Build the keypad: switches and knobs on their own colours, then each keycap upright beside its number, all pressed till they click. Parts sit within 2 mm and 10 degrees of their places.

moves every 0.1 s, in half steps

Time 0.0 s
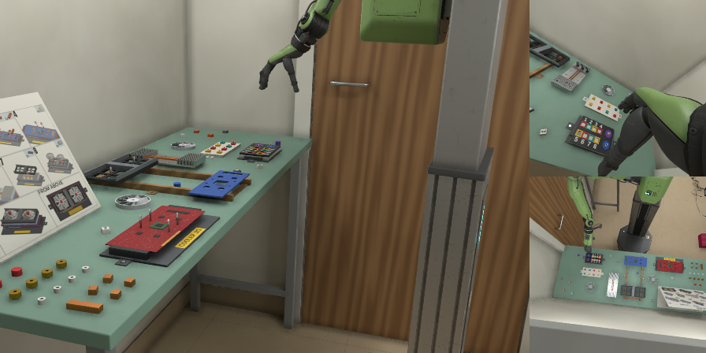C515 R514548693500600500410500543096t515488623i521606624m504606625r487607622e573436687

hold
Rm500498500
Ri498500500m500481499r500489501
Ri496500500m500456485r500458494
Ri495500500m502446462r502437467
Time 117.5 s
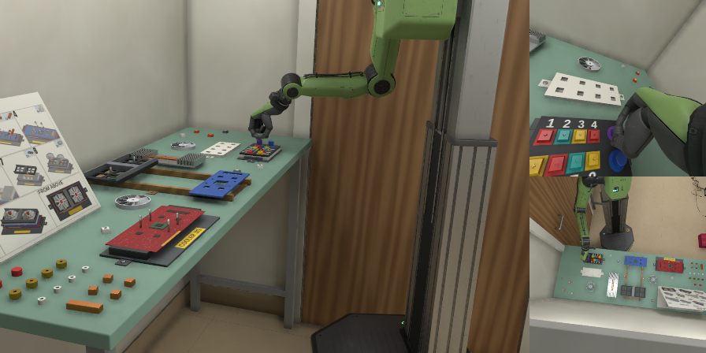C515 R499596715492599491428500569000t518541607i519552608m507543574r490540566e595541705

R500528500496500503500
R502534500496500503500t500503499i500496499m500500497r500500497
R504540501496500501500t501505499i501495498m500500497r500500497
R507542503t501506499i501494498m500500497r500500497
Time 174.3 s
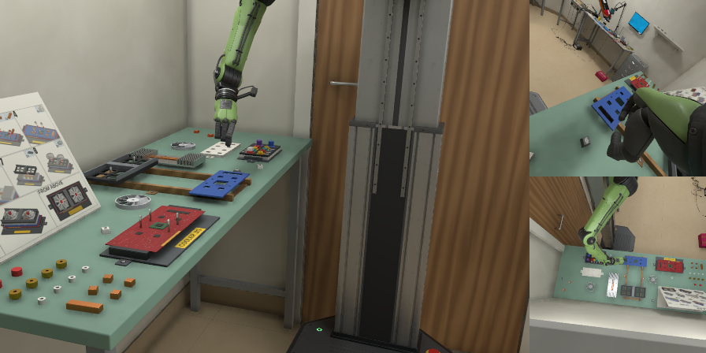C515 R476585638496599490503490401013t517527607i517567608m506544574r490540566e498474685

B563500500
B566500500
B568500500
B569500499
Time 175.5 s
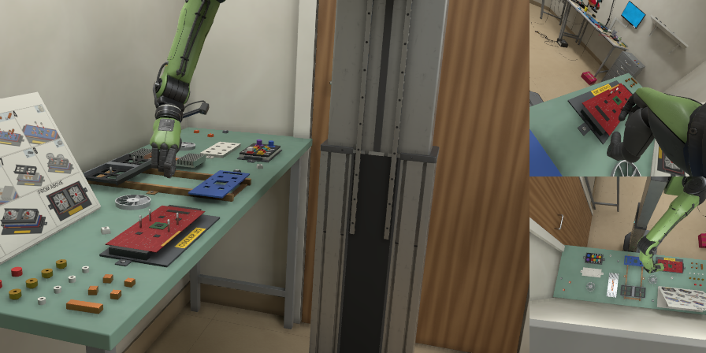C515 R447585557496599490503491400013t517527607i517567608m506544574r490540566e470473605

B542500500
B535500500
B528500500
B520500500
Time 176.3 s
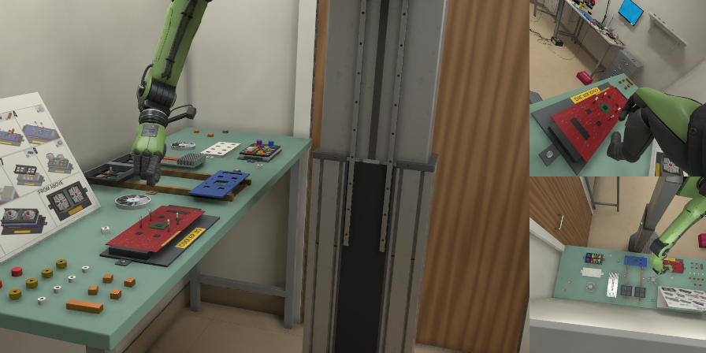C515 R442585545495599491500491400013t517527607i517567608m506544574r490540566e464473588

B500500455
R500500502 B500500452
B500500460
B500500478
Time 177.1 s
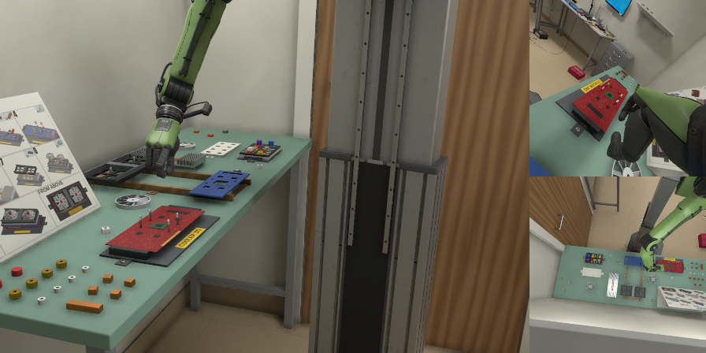C515 R446585560494599491487490401013t517527607i517567608m506544574r490540566e474474601

R502498500
hold
hold
R500498498t500499500i500501500
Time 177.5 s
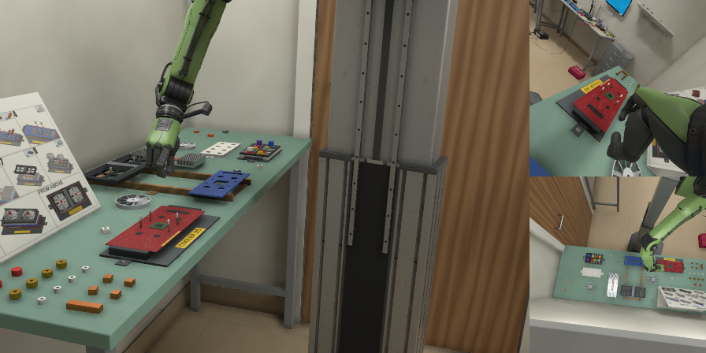C515 R446585560494599491487490401013t517527607i517567608m506544574r490540566e474473601

R494492491501504494500
R487484482503510485500
R478484467513524479500
R472488456521538480500
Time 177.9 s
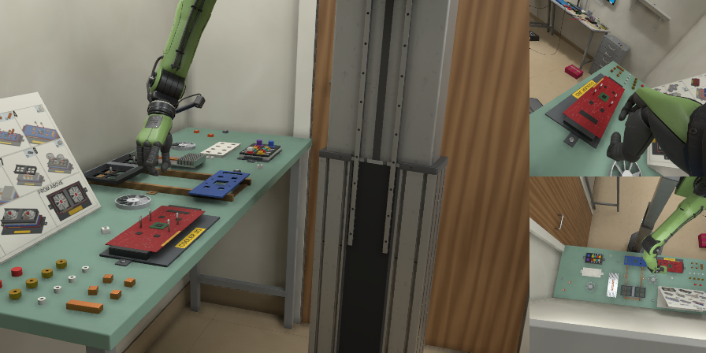C515 R443582555505600498473499404014t517526607i517568608m506544574r490540566e468470599

R471492452522548484500
R473496454521556490500
R478500459518558499500
R482500467515558505500
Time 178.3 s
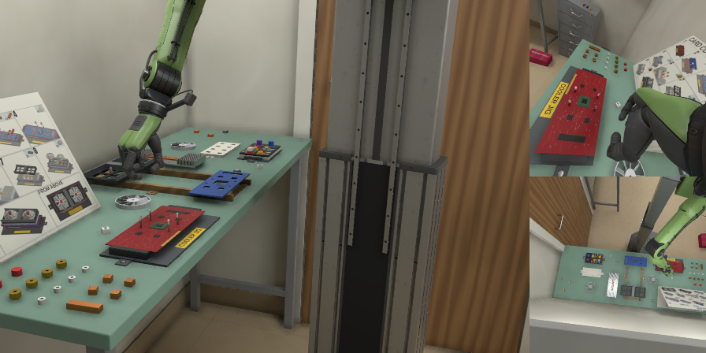C515 R438581547512599508441513420014t517526607i517568608m506544574r490540566e463468597

R485502472514558508500
R485502474512560510500
R486504478512560510500
R488504480512558510500
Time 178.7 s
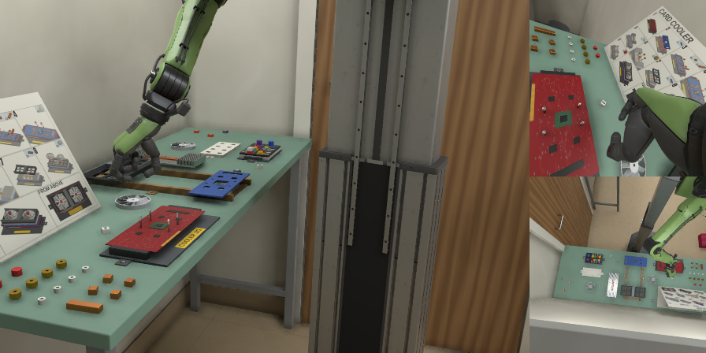C515 R434582541509599512409513461014t517526607i517568608m506544574r490540566e469477596

R488506480512560510500
R489506482512560508500
R487506482511560506500
R484506480511560504500
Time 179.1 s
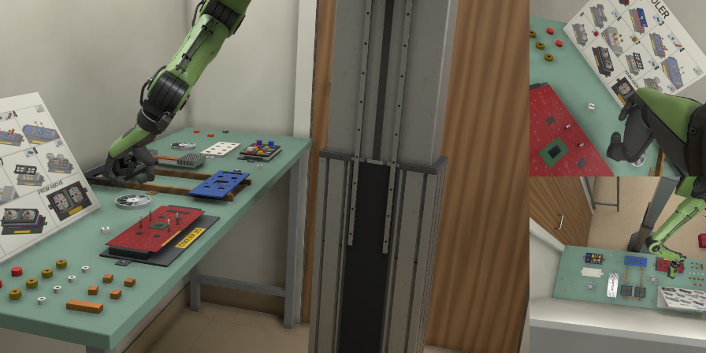C515 R432583537511598516401510506014t517526607i517568608m506544574r490540566e476493589

R484508478509560504500
R484508478507560503500
R486510478505560505500
R486510480505560505500
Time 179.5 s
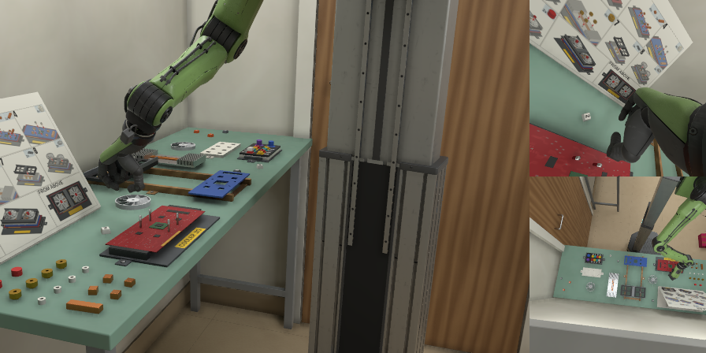C515 R429586532515598514414506550014t517526607i517568608m506544574r490540566e478506574

R484512480507560505500
R484516478507560505500
R486518478507560505500
R484522478509558506500
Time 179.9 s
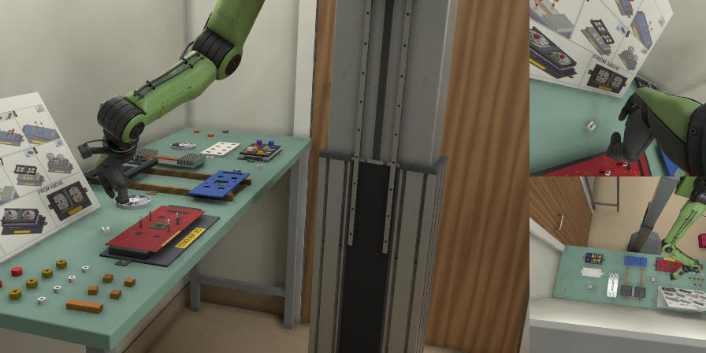C515 R426590527517598511445500584014t517526607i517568608m506544574r490540566e476513556

R484534478505556507500
R486546478502550510500
R492546487497534509500
R497540494497518505500
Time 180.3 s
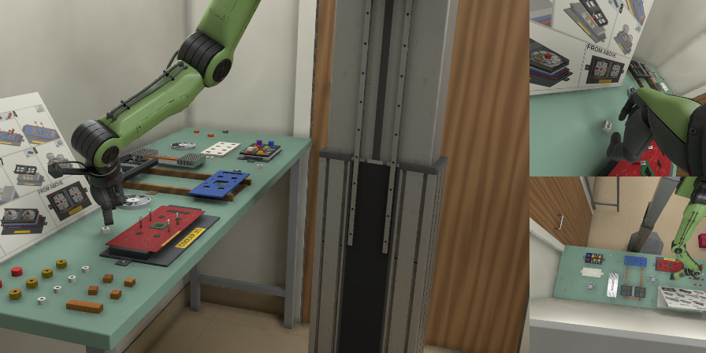C515 R423599523515599507474497597014t517526607i517568608m506544574r490540566e472515538

R500524500496506503500
hold
hold
hold
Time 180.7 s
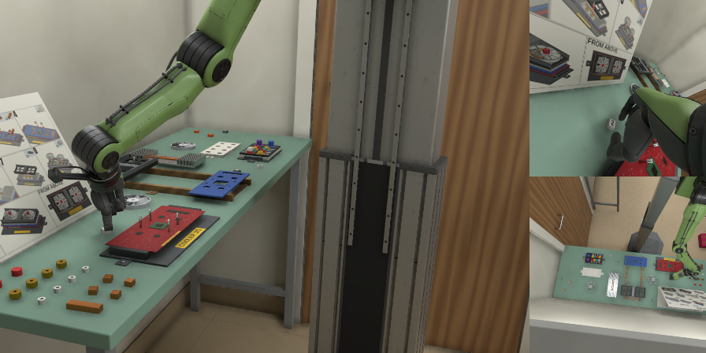C515 R423601523514599505476498597014t517526607i517568608m506544574r490540566e471515536

R491508508500502502500
R484516515
R486520511498502500500
R494518503498502498500
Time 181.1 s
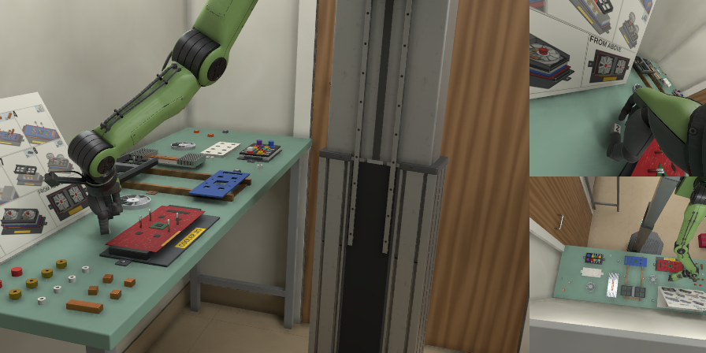C515 R420605525513599505477499597014t517526607i517568608m506544574r490540566e469514533

R500512500
R502504500500500498500
hold
hold
Rt500504500i500496500
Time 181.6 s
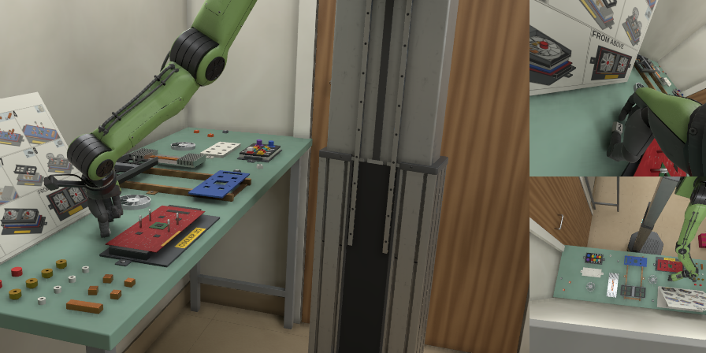C515 R421606525515599504477499597014t517526607i517568608m506544574r490540566e469514531

Rt500505500i500495500
Ri501495500
R500498500i501495500
Rt500501500i501495500
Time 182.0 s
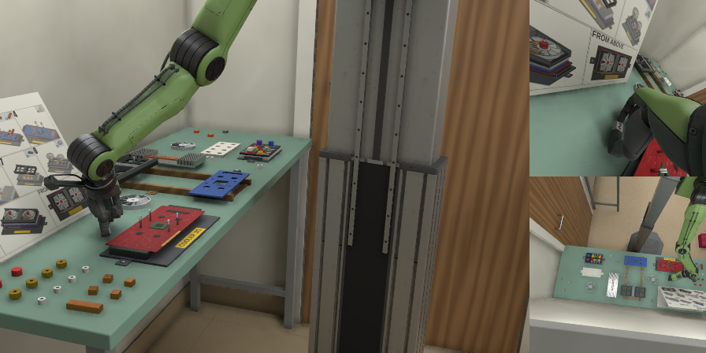C515 R421606525515599505477499597006t517531607i518562608m506544574r490540566e469514531

Rt500502500i500495500
Rt500499499i500499499
Rt500501498i500498498m500500499r500500499
Rt501504497i501496497m500500497r500500497
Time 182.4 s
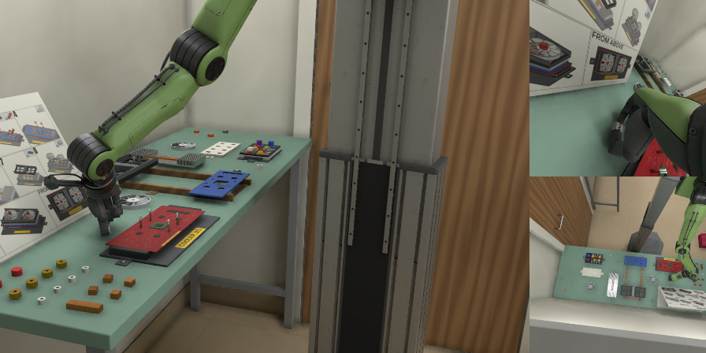C515 R421606525514599505477499597006t517531606i518560607m507544574r490540566e469514531

Rt501505498i501495498
Rt500506498i501494498m500500497r500500497
Rm500500497r500500497
Ri501493497m500500497
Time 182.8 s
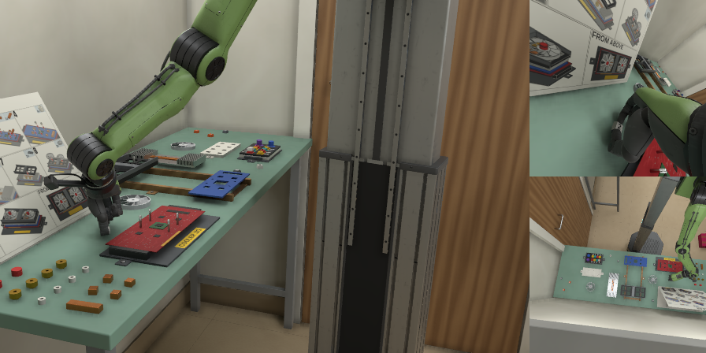C515 R421606525514599505477499597005t518532607i518560608m507544570r490540562e469514531

R500496500500500502500t500506497m500500497r500500497
R500488500
R498470500504498499500m500500497r500501497
R495450497509498496500
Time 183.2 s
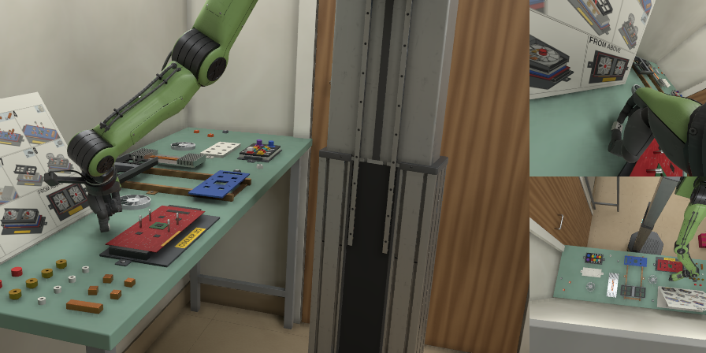C515 R421602525514599506477497597005t518532607i518560608m507544566r490541558e469514534

R498438498511496496500m500500497r500501498
R500434498511496496500
R502442500511498494500
R504454499509498494500m500501499r500502499
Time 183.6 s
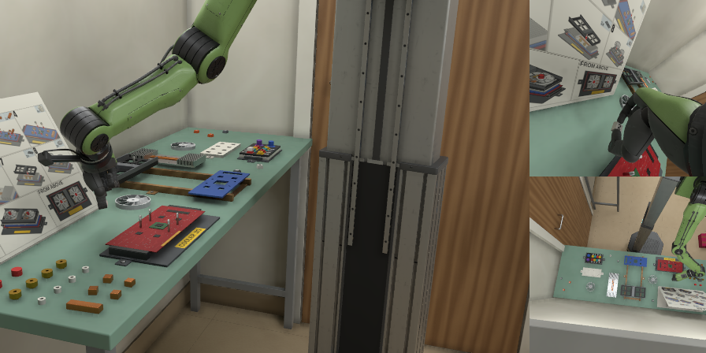C515 R420590525516598514474491596005t518532607i518560608m507544564r490542556e468513539

R502474500
hold
hold
hold
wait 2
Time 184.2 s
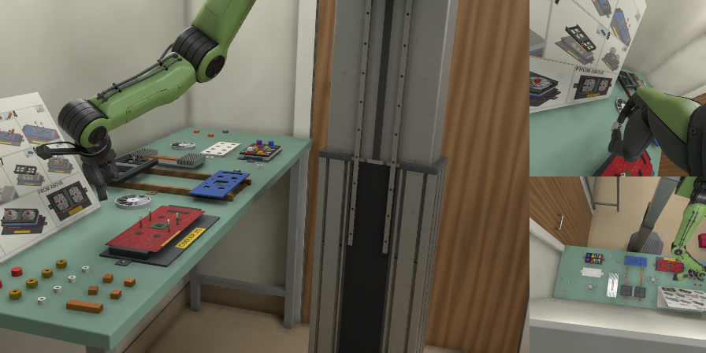C515 R421586525518597517473488596005t518532607i518560608m507545563r490543555e468513540

hold
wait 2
B500500495
B500500481
R500502500 B500500463
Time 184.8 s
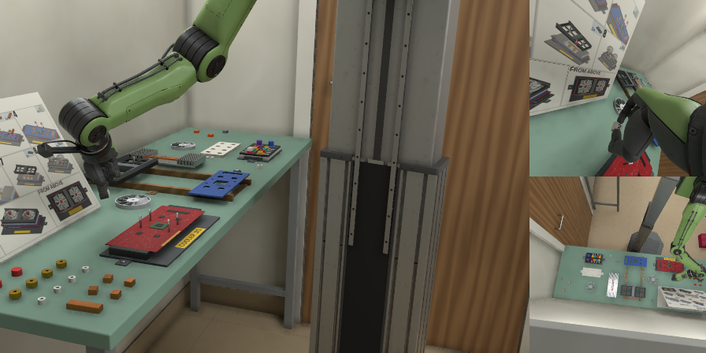C515 R421586529519597516477488597005t518532607i518560608m507545563r490543555e469513542

R500502502 B500500448
B500500442
R500500502 B500500445
B500500457
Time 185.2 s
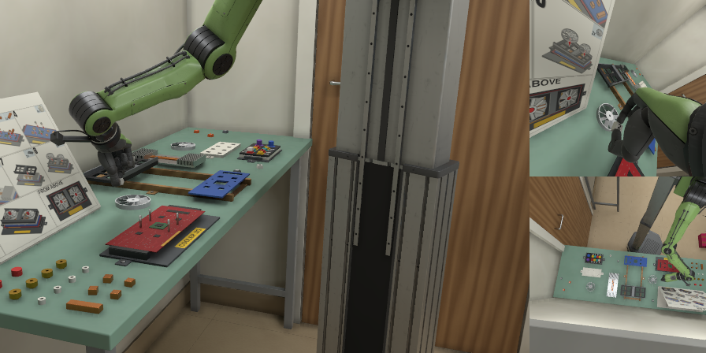C515 R423586550521597513491489599005t518532607i518560608m507545563r490543555e472513555

B500500474
B498500492
R501498496 B493500501
R502498498t499506496 B485500503
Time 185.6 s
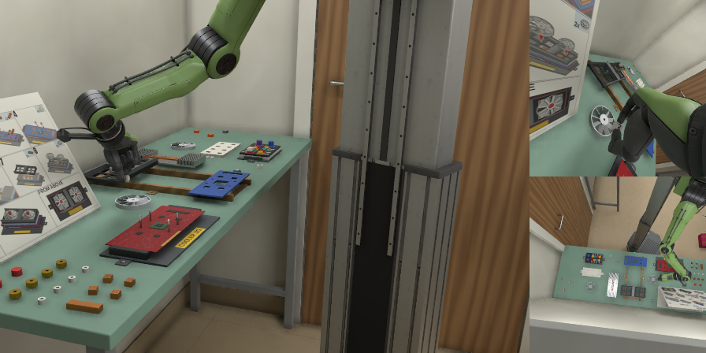C515 R425586556522597512496488599005t518532607i518560608m507545563r490543555e474513560

B476500502
B468500501
B460500500
B453500500
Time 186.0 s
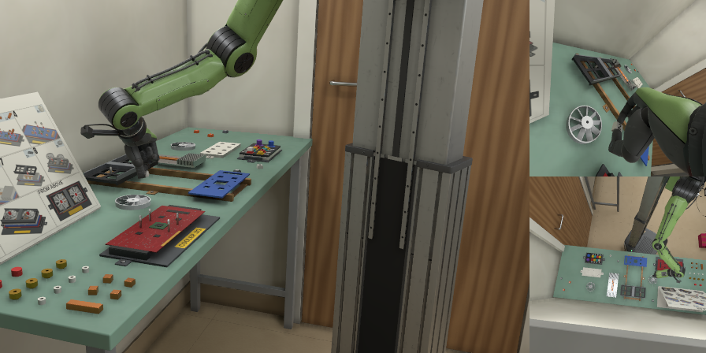C515 R435586568522597512496489599005t517532607i518560608m507545563r490543555e483513570

B448500500
B442500500
B438500500
B434500500
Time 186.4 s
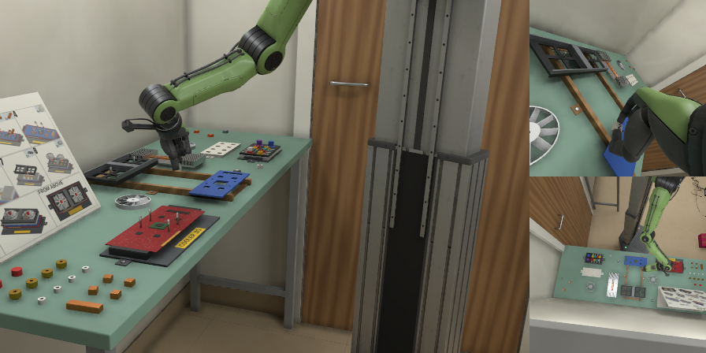C515 R450586584522597512496488599005t517532607i518560608m507545563r490543555e500513588

B432500500
B431500500
R500500500 B431500500
B431500500
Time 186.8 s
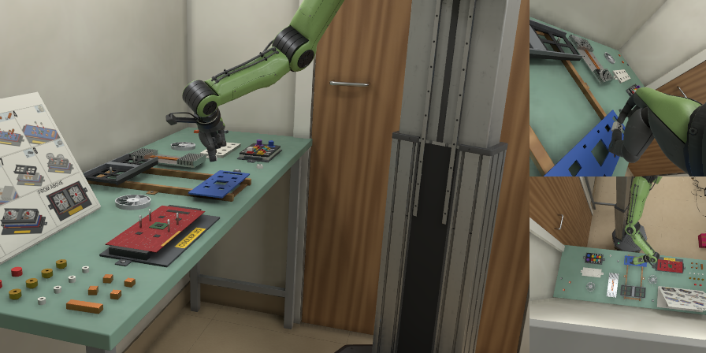C515 R471586607521597512496489599005t517532607i518560608m507545563r490543555e520513611

B433500500
B436500500
B440500500
B444500500
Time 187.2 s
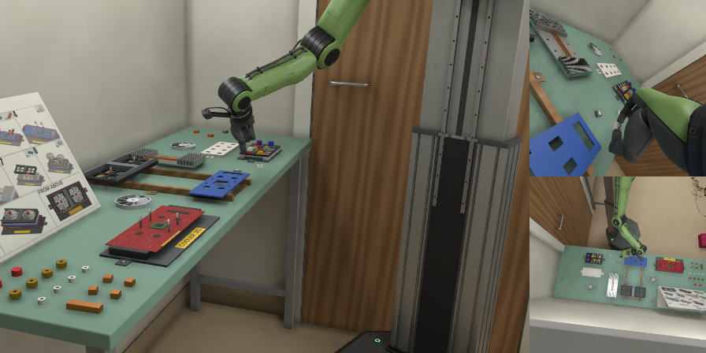C515 R490586628521597512496489599005t517532607i518560608m507545563r490543555e539513632

B450500500
B457500500
B465500500
B472500500
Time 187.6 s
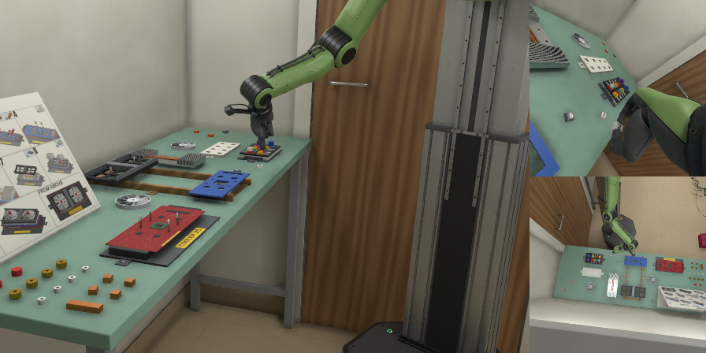C515 R504586644521597512496489599005t517532607i518560608m507545563r490543555e552513646

B481500500
B489500500
hold
hold
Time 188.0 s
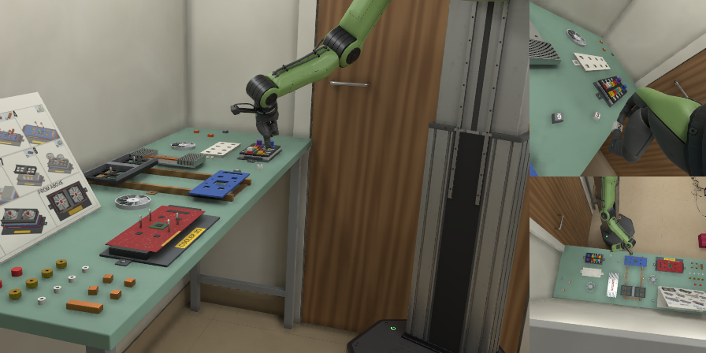C515 R506586647521597512496489599005t517532607i518560608m507545563r490543555e556513651

hold
hold
hold
R496494521500490502500
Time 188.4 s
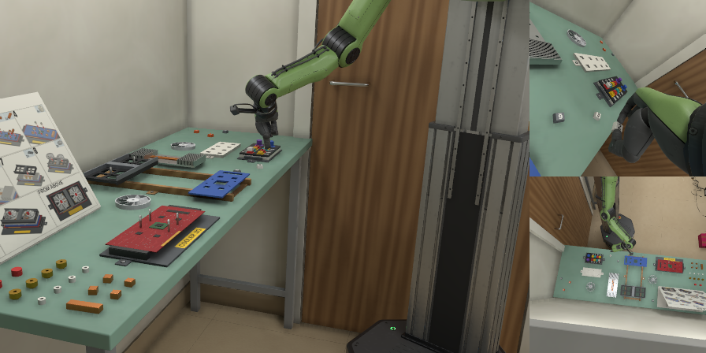C515 R506586647521597512495489599005t517532607i518560608m507545563r490543555e556513651

R489490543499478504500
R485492562497462507500
R481494575497450509500
R483494576496444509500
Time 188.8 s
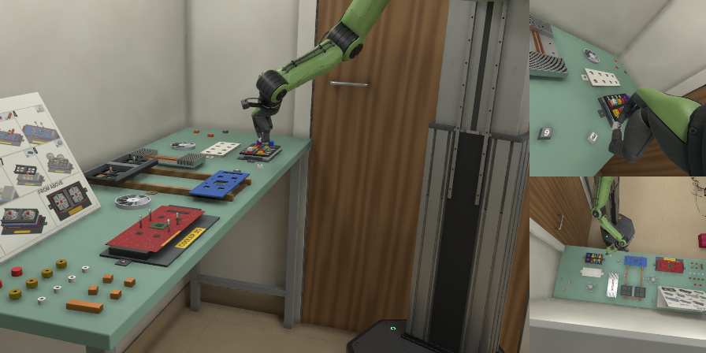C515 R502584662512598516465489593005t517532607i518560608m507545563r490543555e560510666

R484496570496442509500
R483496566495442507500
R483496564497442505500
R483498564496442501500
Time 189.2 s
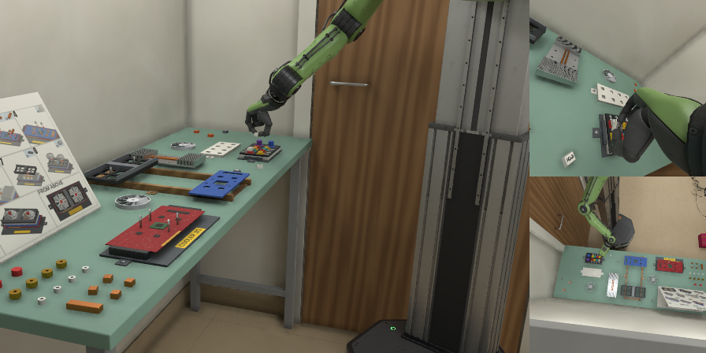C515 R498583674501599516433489573005t517532607i518560608m507545563r490543555e564498687

R481498566498442498500
R482498568497446496500
R481498564499452494500
R485496551499464494500
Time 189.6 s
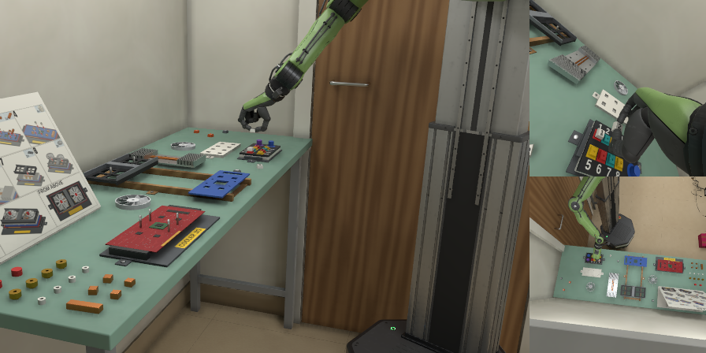C515 R494583691499599515407493537005t517532607i518560608m507545563r490543555e562484698

R488496535499478496500
R493496518500490498500
hold
hold
R500500500500500500500
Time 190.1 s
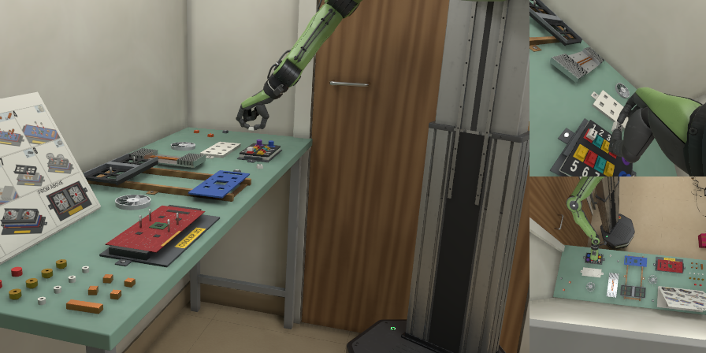C515 R493583694499599514405495530005t517532607i518560608m507545563r490543555e561480700

hold
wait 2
R500510498e500512500
R500526498e500528500
R500540500e502542500
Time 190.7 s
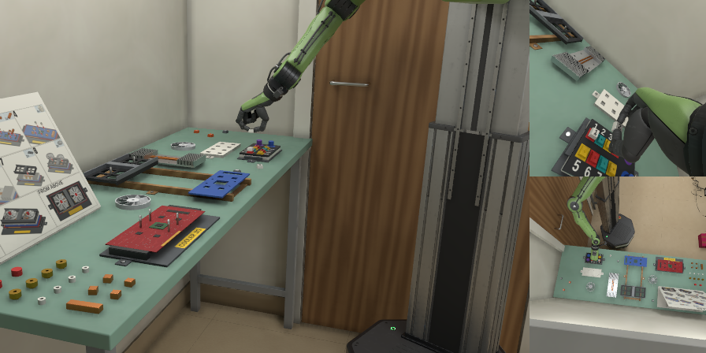C515 R493586694499599514405495530005t517532607i518560608m507545563r490543555e561483700

R500546500e502548498
R500544500e500544500
R502532500e497532505
R502516500e496514503
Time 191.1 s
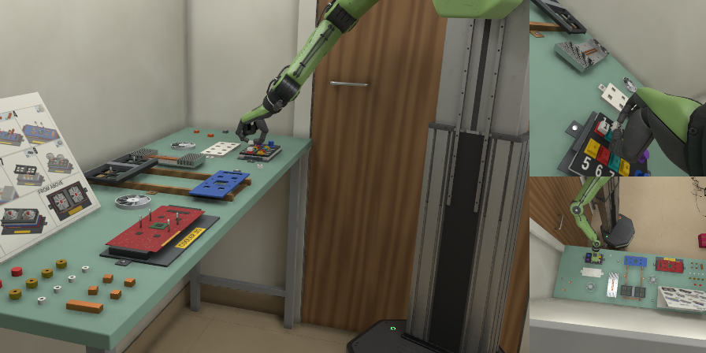C515 R493595694499599514405495531005t517532607i518560608m507545563r490543555e561492700

hold
hold
R503500504502502500500
R505502505502506500500
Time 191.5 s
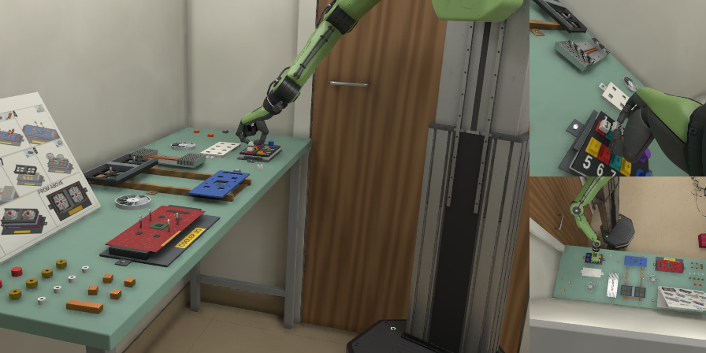C515 R493595694499599514405494531005t517532607i518560608m507545563r490543555e561493700

R503506506502506500500
R503510504502504500500
R502510502
R502508498
